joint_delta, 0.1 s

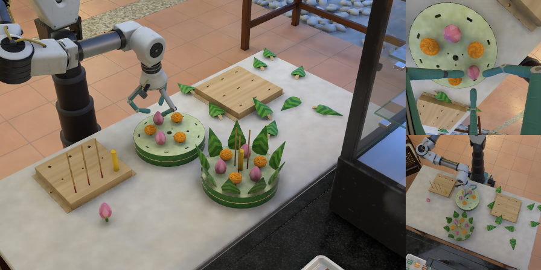R joints 75 22 -97 112 79 -76 -90, 433 75 84, -12 13 -98, -99 -1 12, 44, tips 0 -29 168, 25 14 168, -25 14 167. Torso joints 455. Base. Camera 1524 -712 1056, -58 52 -62, 67 74 -1

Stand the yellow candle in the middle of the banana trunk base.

R502508502504504499495498t500503500i497498500m502499500
